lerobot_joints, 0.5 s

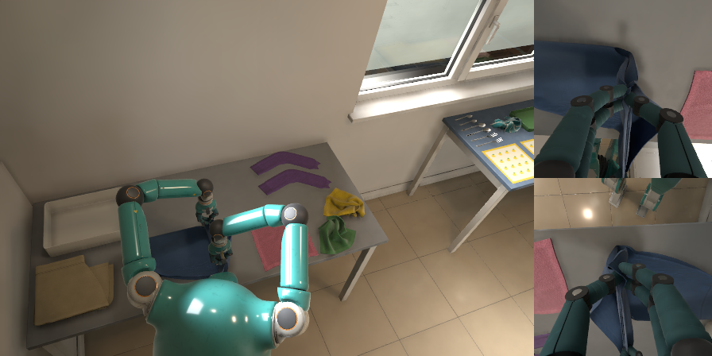R joints 119 24 -99 107 107 -61 -20, 307 68 149, 0 0 -100, -50 87 0, 0, tips 0 -7 144, 12 2 146, -12 2 147. L joints 106 55 -103 94 -74 68 -6, 486 178 148, 0 2 -100, 50 -87 -1, 0, tips 0 10 144, 12 -3 145, -12 -2 145. Torso joints 486. Base. Camera -420 -160 1567, 65 6 -76, 17 -98 7
{"right_j1.pos": 119.1, "right_j2.pos": 23.8, "right_j3.pos": -99.2, "right_j4.pos": 107.5, "right_j5.pos": 106.6, "right_j6.pos": -60.8, "right_j7.pos": -20.0, "right_grip.pos": 0, "right_thumb_x.pos": 0.0, "right_thumb_y.pos": -7.3, "right_thumb_z.pos": 143.8, "right_index_x.pos": 11.5, "right_index_y.pos": 2.0, "right_index_z.pos": 145.6, "right_middle_x.pos": -11.5, "right_middle_y.pos": 1.7, "right_middle_z.pos": 146.6, "left_j1.pos": 105.7, "left_j2.pos": 55.3, "left_j3.pos": -103.2, "left_j4.pos": 94.3, "left_j5.pos": -74.2, "left_j6.pos": 68.5, "left_j7.pos": -5.7, "left_grip.pos": 0, "left_thumb_x.pos": 0.0, "left_thumb_y.pos": 10.4, "left_thumb_z.pos": 144.3, "left_index_x.pos": 11.5, "left_index_y.pos": -2.5, "left_index_z.pos": 144.8, "left_middle_x.pos": -11.5, "left_middle_y.pos": -2.5, "left_middle_z.pos": 145.3, "t1.pos": 486.4, "forward.pos": 0.0, "left.pos": 0.0, "turn_left.pos": 0.0}

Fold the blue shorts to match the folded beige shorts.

{"right_j1.pos": 119.1, "right_j2.pos": 23.7, "right_j3.pos": -99.3, "right_j4.pos": 107.4, "right_j5.pos": 106.6, "right_j6.pos": -60.8, "right_j7.pos": -20.0, "right_grip.pos": 0, "right_thumb_x.pos": 0.0, "right_thumb_y.pos": 18.4, "right_thumb_z.pos": 127.3, "right_index_x.pos": 11.5, "right_index_y.pos": -17.4, "right_index_z.pos": 134.1, "right_middle_x.pos": -11.5, "right_middle_y.pos": -21.0, "right_middle_z.pos": 132.2, "left_j1.pos": 105.6, "left_j2.pos": 55.3, "left_j3.pos": -103.1, "left_j4.pos": 94.2, "left_j5.pos": -74.2, "left_j6.pos": 68.5, "left_j7.pos": -5.8, "left_grip.pos": 0, "left_thumb_x.pos": 0.0, "left_thumb_y.pos": -16.1, "left_thumb_z.pos": 128.3, "left_index_x.pos": 11.5, "left_index_y.pos": 15.6, "left_index_z.pos": 134.6, "left_middle_x.pos": -11.5, "left_middle_y.pos": 17.0, "left_middle_z.pos": 134.0, "t1.pos": 486.4, "forward.pos": -40.7, "left.pos": 73.9, "turn_left.pos": 0.0}
